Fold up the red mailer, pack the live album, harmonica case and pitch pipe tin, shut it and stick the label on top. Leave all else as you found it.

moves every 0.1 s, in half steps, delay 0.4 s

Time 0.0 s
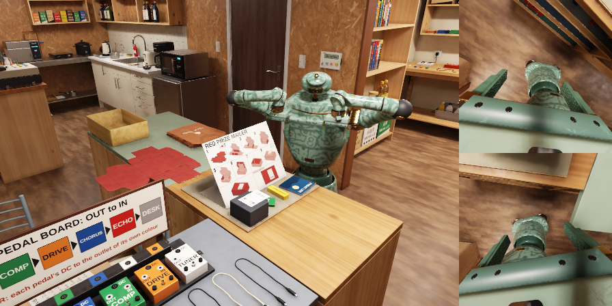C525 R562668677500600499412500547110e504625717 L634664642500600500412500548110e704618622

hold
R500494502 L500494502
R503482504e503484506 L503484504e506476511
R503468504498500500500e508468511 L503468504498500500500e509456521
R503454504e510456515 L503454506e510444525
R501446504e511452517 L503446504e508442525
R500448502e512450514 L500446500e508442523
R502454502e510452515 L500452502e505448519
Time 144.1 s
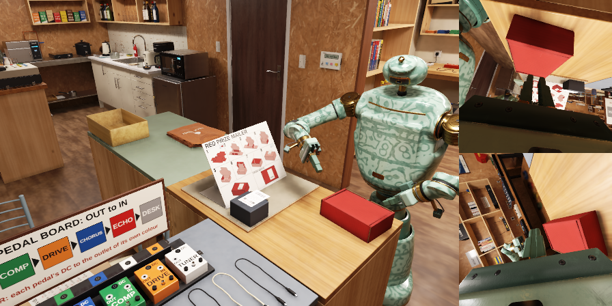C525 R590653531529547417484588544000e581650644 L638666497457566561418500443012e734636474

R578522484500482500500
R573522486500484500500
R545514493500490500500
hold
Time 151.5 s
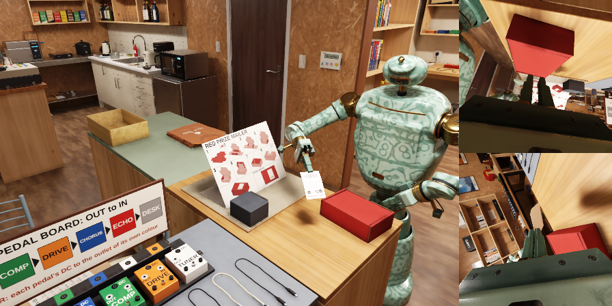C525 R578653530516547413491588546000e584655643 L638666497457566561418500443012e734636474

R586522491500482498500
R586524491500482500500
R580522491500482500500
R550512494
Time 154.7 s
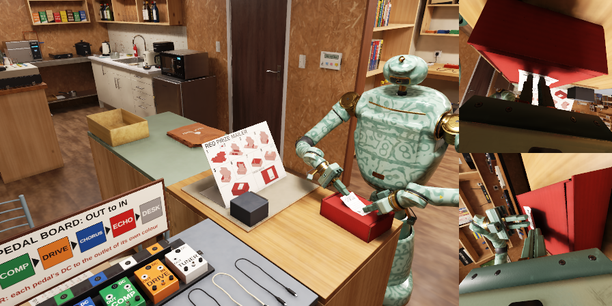C525 R616680530549547427473588538000e594670640 L628683512456565562418499443012e725647477

R475488536 L502502500
R465482550 L500494502
R462474557e488486551 L501488504
R459468561 L495482507
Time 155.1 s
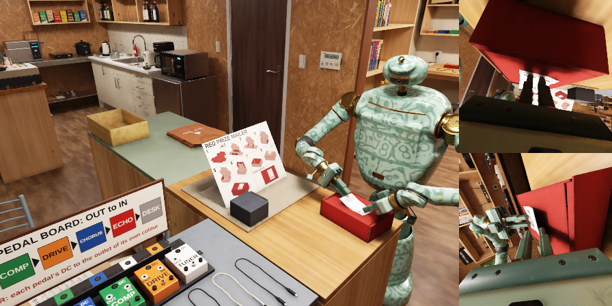C525 R615680530550547427473588539015e593669641 L628683512457566561418499443012e724646477

R457464563500500500500 L492482513
R457462563 L486486525
R457462563 L481492531
R464466554 L480500529
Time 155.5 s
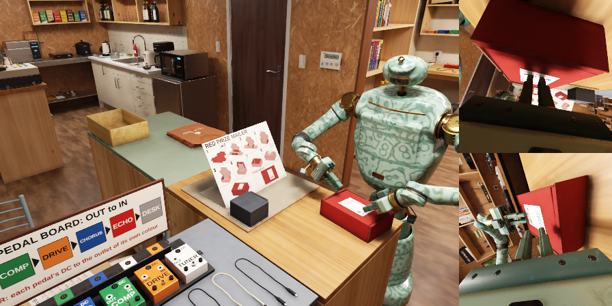C525 R608675541550547427473588539015e591666652 L628682512458567561418500443012e724645476

R472474541 L485508523
R485484523 L492520513
R494494511 L497526505
L500518502
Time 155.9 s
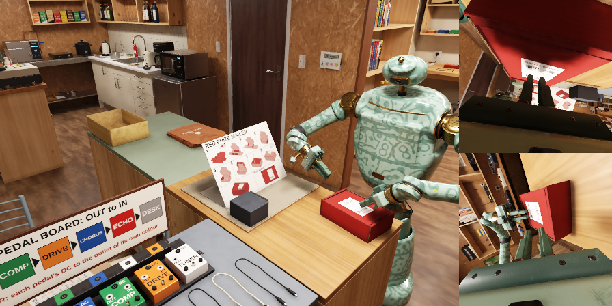C525 R599667554550547427473588539015e588659663 L624680517458567561418500443012e720646476

L498504502
R500500500 L494490511
L485478523
L479480534
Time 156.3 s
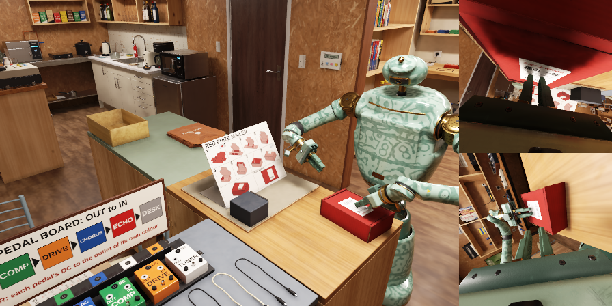C525 R596665558550547427473588539015e587657666 L623683519458567561418500443012e718648477

L477494536
L482512527
L490524514
L497520505
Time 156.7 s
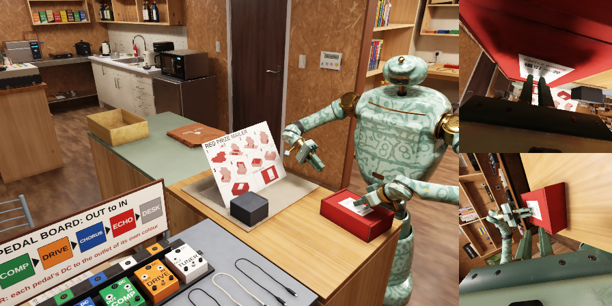C525 R596665558550547427474588539015e587657666 L620681523458567561418500443012e715647478

L500504502
L502488500
L502474500
L500476500
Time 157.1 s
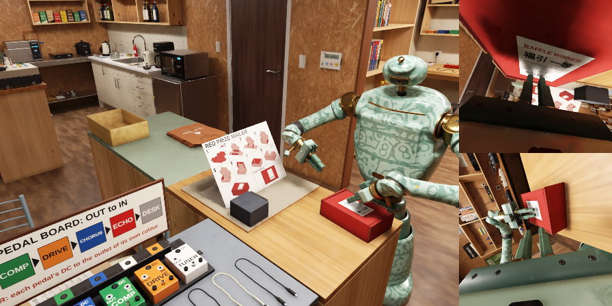C525 R595665559550547427474588539015e587657666 L617683527458567561418500443012e712649479

hold
hold
hold
L502498500
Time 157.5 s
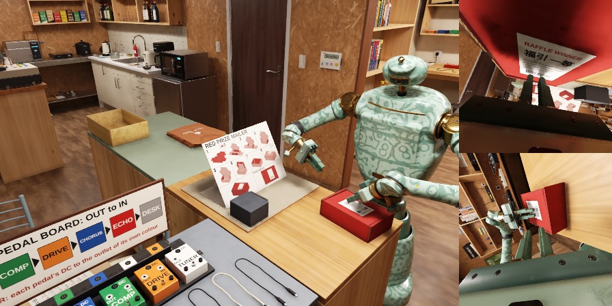C525 R595665558550547427474588539015e587657666 L617680527458567561418500443012e712648478

R500498502500500500540 L504492497500500500540
R500500500500500500540 L512462486500500500540
R500500500500500500540 L524430472500500500540
R502498500500500500512 L538422458500500500515
L550432447
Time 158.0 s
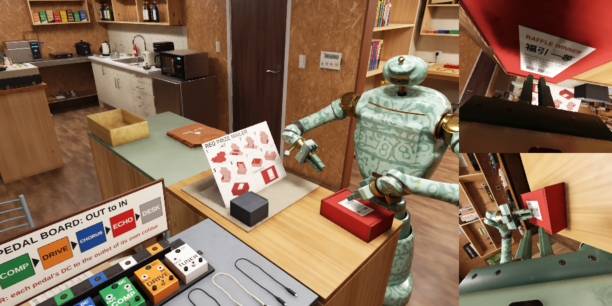C525 R596665559550547427474588539015e587657666 L617680527458567561418500443012e712647478

L559440440
L563446437
L565450437
L561454440
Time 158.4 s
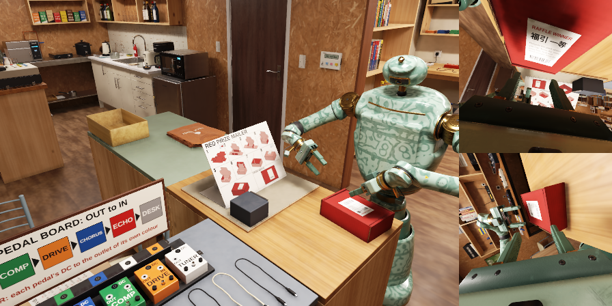C525 R595665558550547427474588539060e587657666 L623667521458567561418500443060e719639474

L540470461
L516488485
hold
R500500502
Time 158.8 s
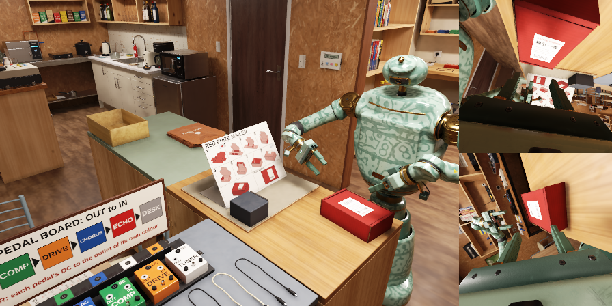C525 R595665558550547427474588539060e587657666 L636656507457567561418499443060e733631473

hold
hold
L500502500
R502500502
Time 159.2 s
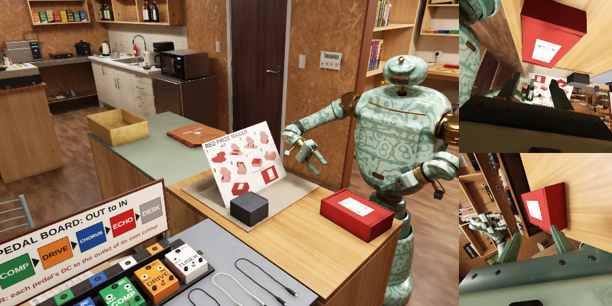C525 R595665558550547427474588539060e587657666 L639653504458567561418500443060e734630473

hold
hold
hold
hold
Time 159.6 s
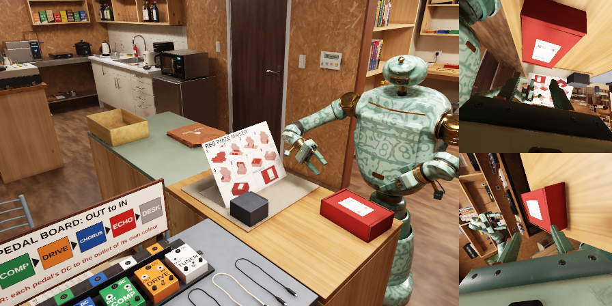C525 R596665559550547427474588539060e587657666 L639653504458567561418500443060e734630473

hold
hold
hold
hold
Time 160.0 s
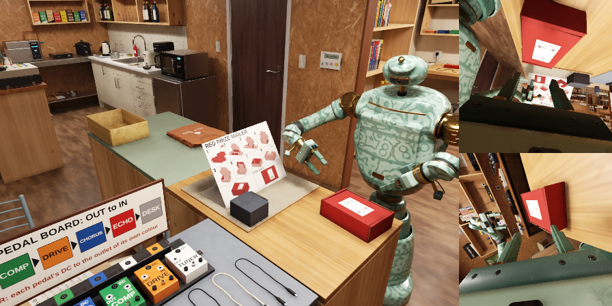C525 R596665559550547427474588539060e587657666 L639653504458567561418500443060e734630473

hold
hold
hold
hold
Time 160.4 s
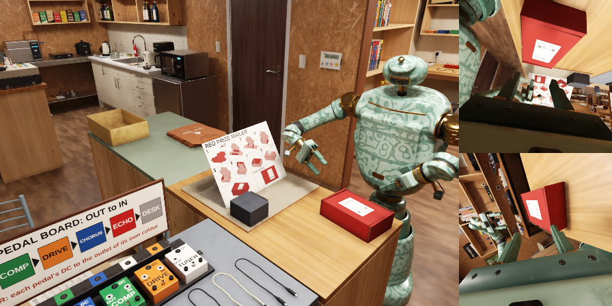C525 R596665559550547427474588539060e587657666 L639653504458567561418500443060e734630473

done
